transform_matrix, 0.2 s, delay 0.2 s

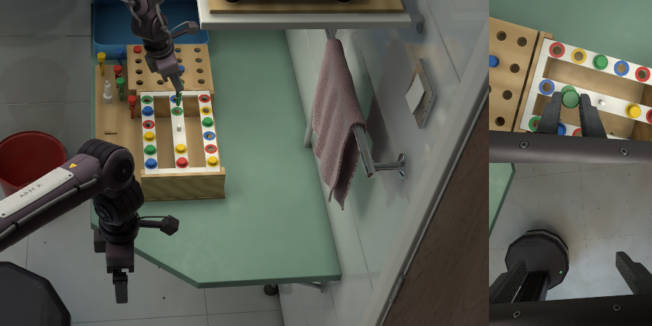R 419 -309 1063, 0 0 -100, 0 -100 0, 110. L 554 310 940, 33 7 -94, 21 -98 0, 21. Base. Camera 446 -1114 2317, 14 64 -76, 99 -10 9
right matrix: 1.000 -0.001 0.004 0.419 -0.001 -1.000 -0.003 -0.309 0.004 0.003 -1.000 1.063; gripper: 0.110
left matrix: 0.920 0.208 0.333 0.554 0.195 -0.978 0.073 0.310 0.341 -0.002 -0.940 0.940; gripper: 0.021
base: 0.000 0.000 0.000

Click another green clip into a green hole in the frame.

left matrix: 0.919 0.208 0.336 0.552 0.194 -0.978 0.076 0.311 0.344 -0.004 -0.939 0.874; gripper: 0.000
